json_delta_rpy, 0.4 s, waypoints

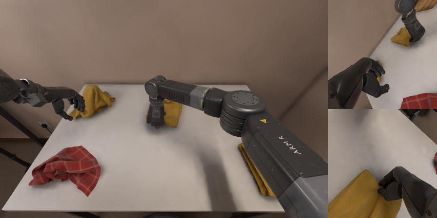R 550 14 799, 49 -7 -87, -86 12 -50, 0, tips 15 38 124, 22 52 126, 3 50 125, -13 47 122, -28 49 109. L 460 331 962, 0 0 -100, -91 42 0, 32, tips 15 -23 124, 21 -70 125, 4 -71 125, -13 -71 121, -28 -73 109. Base. Head 0 42. Camera 112 3 1346, 69 0 -72, 0 -100 0

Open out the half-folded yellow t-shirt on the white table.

{"right": {"position": {"x": 2.1, "y": -0.4, "z": 23.7}, "rotation": {"roll": 0.1, "pitch": 0.3, "yaw": 0.0}, "thumb": {"thumb_x": 6.5, "thumb_y": 41.4, "thumb_z": -24.6}, "index": {"index_x": -3.8, "index_y": -25.4, "index_z": -12.8}, "middle": {"middle_x": 2.3, "middle_y": -11.1, "middle_z": -6.4}, "ring": {"ring_x": 0.1, "ring_y": 0.6, "ring_z": -0.1}, "little": {"little_x": 0.0, "little_y": 0.6, "little_z": 0.0}}, "left": {"position": {"x": 0.8, "y": -0.2, "z": -0.1}, "rotation": {"roll": -0.1, "pitch": 0.1, "yaw": -0.9}, "thumb": {"thumb_x": -0.1, "thumb_y": -0.1, "thumb_z": 0.0}, "middle": {"middle_x": 0.0, "middle_y": -0.7, "middle_z": 0.0}, "little": {"little_x": 0.1, "little_y": -0.1, "little_z": 0.0}}, "base": {"forward": -0.2, "left": 0.0, "turn_left": 0.0}, "head": {"pan": -0.2, "tilt": 0.0}}
